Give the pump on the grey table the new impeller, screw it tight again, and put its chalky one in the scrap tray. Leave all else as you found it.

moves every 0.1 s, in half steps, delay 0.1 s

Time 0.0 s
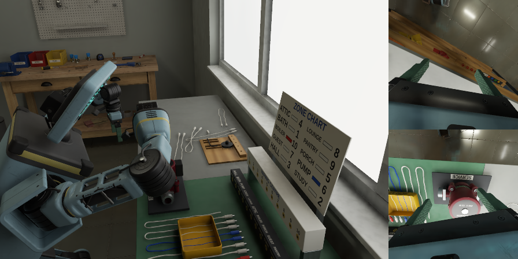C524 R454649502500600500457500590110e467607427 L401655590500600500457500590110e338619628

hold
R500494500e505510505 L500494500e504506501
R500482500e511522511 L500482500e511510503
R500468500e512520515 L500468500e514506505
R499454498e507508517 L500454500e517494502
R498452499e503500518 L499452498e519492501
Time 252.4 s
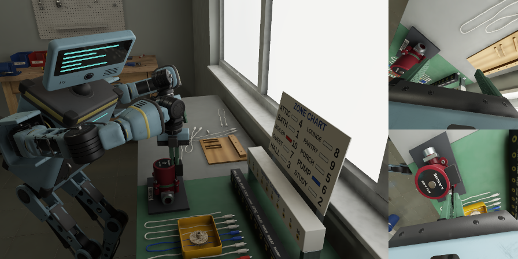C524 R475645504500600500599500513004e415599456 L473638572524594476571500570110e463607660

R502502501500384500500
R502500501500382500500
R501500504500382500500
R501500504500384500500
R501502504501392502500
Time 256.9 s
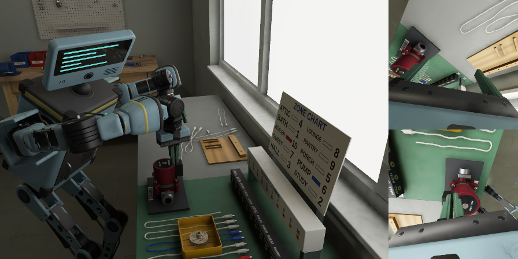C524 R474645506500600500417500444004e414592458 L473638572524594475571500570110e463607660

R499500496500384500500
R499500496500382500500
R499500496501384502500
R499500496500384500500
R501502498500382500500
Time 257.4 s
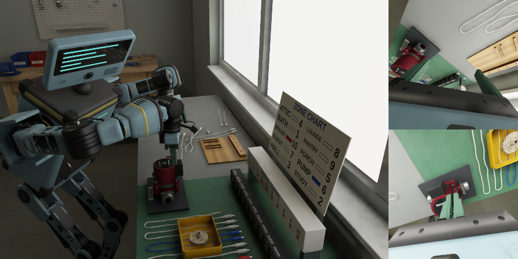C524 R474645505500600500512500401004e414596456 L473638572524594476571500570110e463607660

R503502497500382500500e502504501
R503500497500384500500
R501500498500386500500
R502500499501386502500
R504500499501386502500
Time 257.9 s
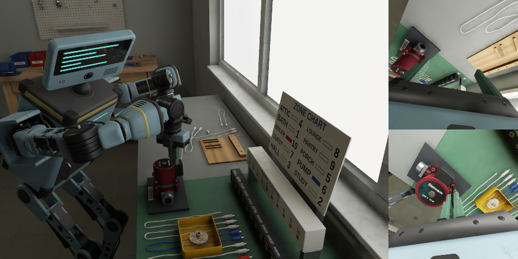C524 R475645504500600500594500466004e414598456 L473638572524594475571500570110e463607660

R504500501500386500500
R502502501500384500500
R502500501500382500500
R504500501500384500500e501502502
R503500503501384502500
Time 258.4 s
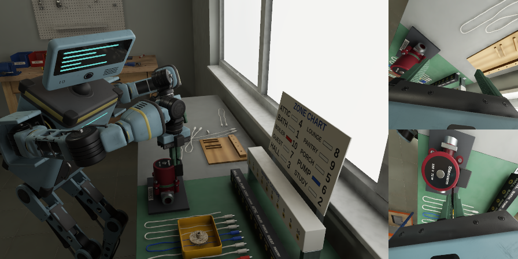C524 R476645504500600500573500568004e416601456 L473638572524594476571500570110e463607660

R501500504501382502500
R501502504502386499500
R501502502502422499500
R500504500
R500506500498494501500
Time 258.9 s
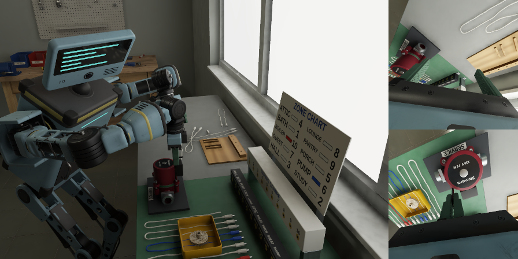C524 R476646505500600500493500600004e416603457 L473638572524594476571500570110e463607660

R500510500
R500508500
hold
hold
R499502498500550500500
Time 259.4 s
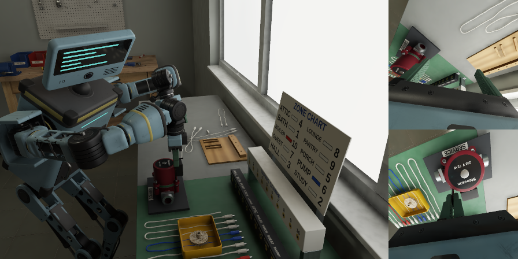C524 R476647505500600500492500600004e417604457 L473638572524594476571500570110e463607660

R499502496499598498500
R499502496499614498500e497488495
R499502496500616500500
R497502497500616500500
R497502497498616501500
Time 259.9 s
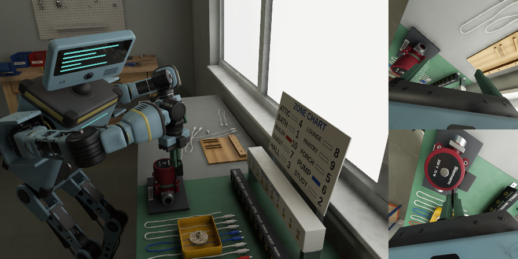C524 R476647504500600500574500568004e416602456 L473638572524594476571500570110e463607660

R498502499498616501500
R496502499498616501500
R496502501499614498500
R496502501500616500500e495488497
R498502501500616500500
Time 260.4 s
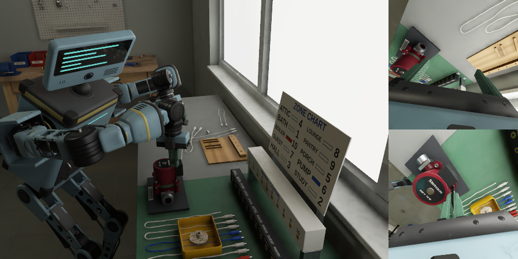C524 R475647504500600500594500466004e415601455 L473638572524594475571500570110e463607660

R499500502498616501500
R499500502498616501500
R499500504499610498500
R499500502499588498500
R501500502500564500500e499488502
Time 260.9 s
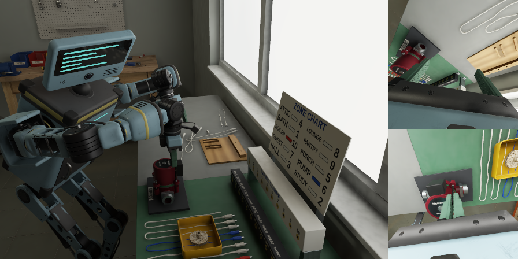C524 R474647505500600500516500401004e414598456 L473638572524594476571500570110e463607660

R501500502500552500500
R501500502500550500500
R501500502500550500500
R502500501500550500500
R502500501500550500500
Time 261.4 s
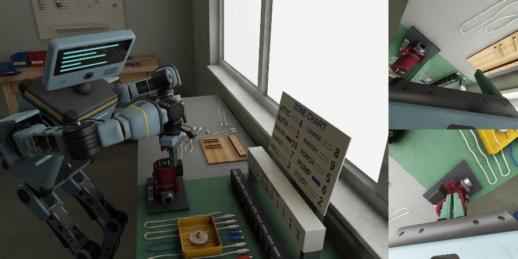C524 R474648505500600500466500406004e414596456 L473638572524594476571500570110e463607660

R502500501499550498500
R502500501499552498500
R502500501500552500500
R502500501500550500500
R502500501499550498500
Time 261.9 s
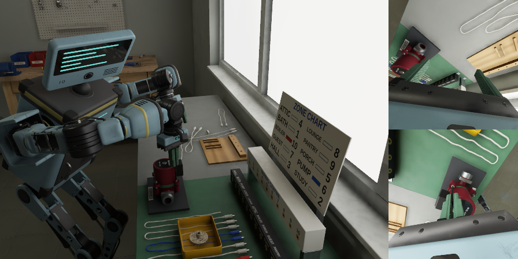C524 R474648506500600500426500432004e414595457 L473638572524594476571500570110e463607660

R502500501499550498500
R502500501500550500500
R502500501500552500500e499488504
R502500501500552500500
R502500499500550500500
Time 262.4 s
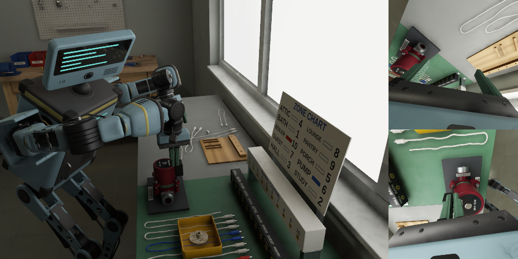C524 R475648506500600500403500474004e414593458 L473638572524594475571500570110e463607660

R502500499500550500500
R502500499500538500500
R502500499500524500500
R502500499499520498500
R500500500499520498500
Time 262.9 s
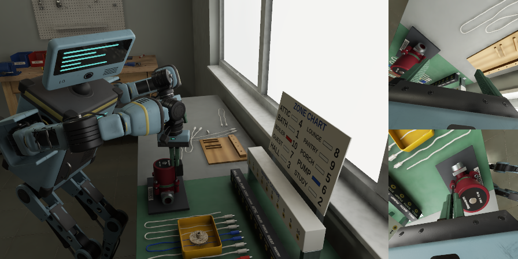C524 R475648506500600500400500508004e414592458 L473638572524594475571500570110e463607660

R502500499502518499500
R500500500500500500500
hold
hold
hold
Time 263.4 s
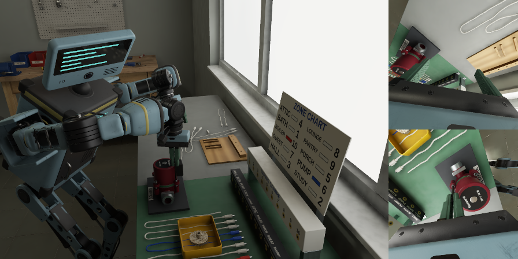C524 R475648506500600499401500513004e414592458 L473638572524594476571500570110e463607660

hold
R500490500
R500480500502492499500
R500474500502452499500
R498482499500410500500
R497492495500392500500
R496498491500390500500
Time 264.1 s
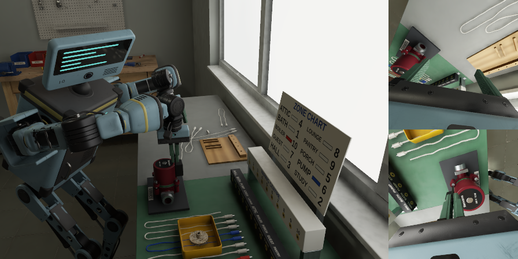C524 R475643506500600500402500478004e414591458 L473638572524594475571500570110e463607660

R493500487500390500500
R492500486500390500500
R489500482500390500500e492508484
R487500481500388500500e489508480
R485500483500388500500e489510480
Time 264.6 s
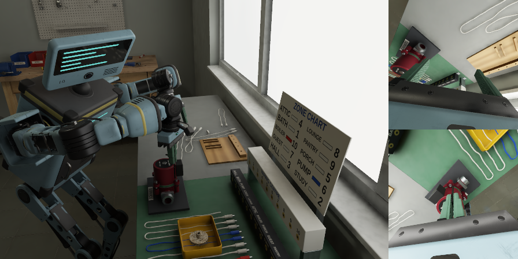C524 R473643503500600500470500405004e412595454 L473638572524594475571500570110e463607660

R483500484500388500500e489510480
R479500485500388500500e486508479
R479502485500390500500
R478500489500388500500
R477500492500388500500
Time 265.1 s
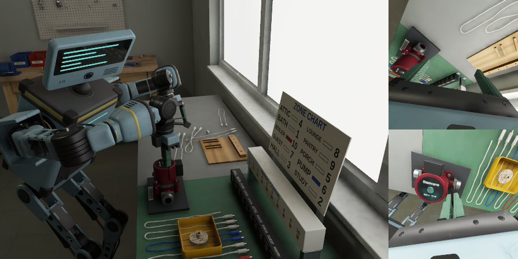C524 R468643498500600500568500427004e409598448 L473638572524594475571500570110e463607660

R476500496500388500500
R477500500501390502500e491506488
R481500505501390502500e494502493
R481500507500388500500
R482500509500388500500
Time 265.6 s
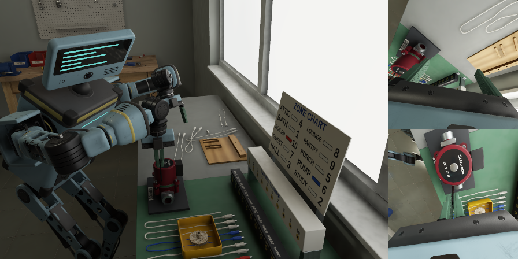C524 R462643498500600500597500524004e406600445 L473638572524594475571500570110e463607660

R484500510500390500500
R489500511500390500500
R491500513500388500500e502502501
R493500512500388500500
R495500512500390500500
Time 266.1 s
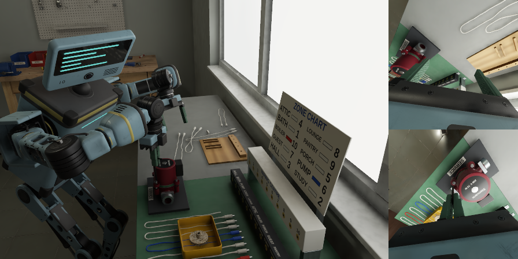C524 R458643501500600500527500596004e406603444 L473638572524594476571500570110e463607660

R496502509501388502500
R498500507500396500500
R499500502500436500500
R500500500500478500500
hold
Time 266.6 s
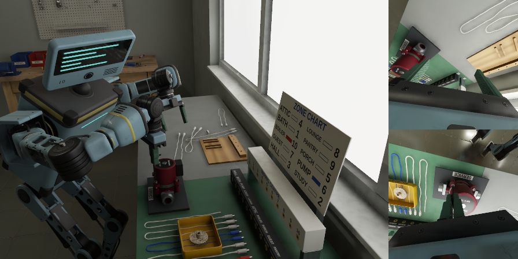C524 R457643503500600500441500581004e408605445 L473638572524594476571500570110e463607660

hold
R500504500
R500508500
R500510500
R500510500
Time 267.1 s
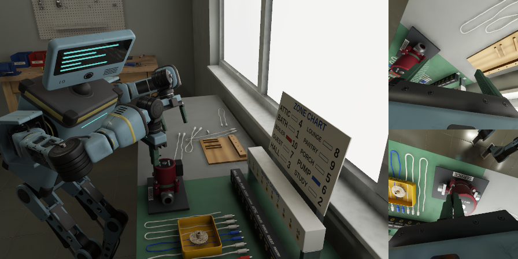C524 R457644503500600500440500580004e408606445 L473638572524594476571500570110e463607660

R500510500
R500510500
hold
R500506500
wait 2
R502504501
hold
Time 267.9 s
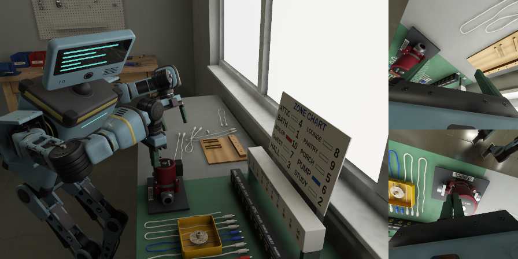C524 R457646503500600500440500580004e408607445 L473638572524594475571500570110e463607660

hold
R499502502
R497502503
R496502501
R498502499
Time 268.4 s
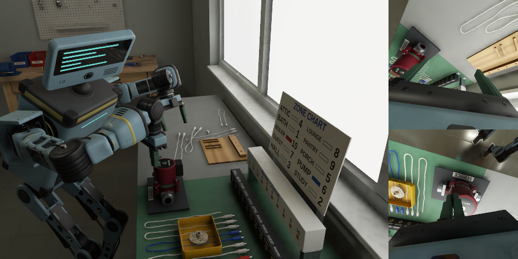C524 R457646503500600500440500580004e408607445 L473638572524594476571500570110e463607660

R497504497
R499504496
R501504496
R503504495
R503504497
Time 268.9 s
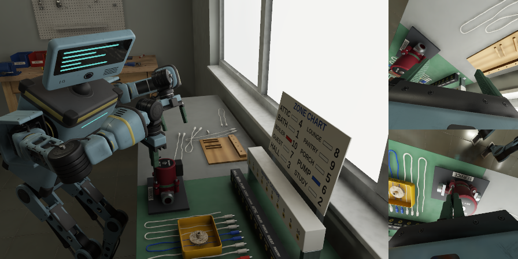C524 R457646503501600501439499580004e407607444 L473638572524594475571500570110e463607660

R504504501
R503502503
R501504502
R499504502499500498500
R498504501
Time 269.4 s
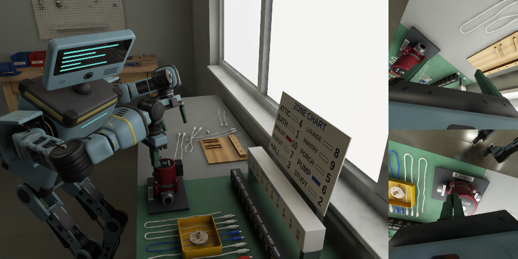C524 R457646503500600500440500580004e408607445 L473638572524594476571500570110e463607660

R498504499
hold
R499504498
R501504498
hold
